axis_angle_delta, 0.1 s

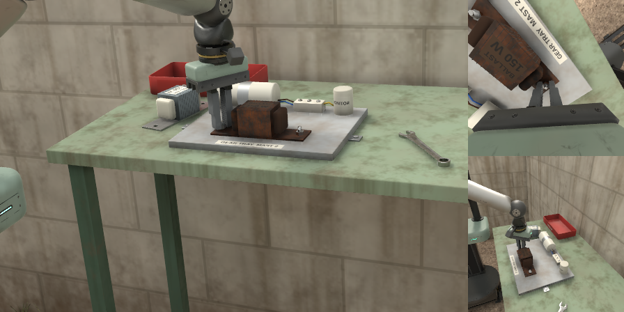R 472 377 914, 0 0 -100, -59 -81 0, 12. Camera 1071 -878 1388, -39 84 -37, 92 39 -8

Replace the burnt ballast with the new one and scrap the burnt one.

position: 0.1 -0.1 0.0; rotation: 0.00 0.00 1.00 28.5; gripper: 0.0
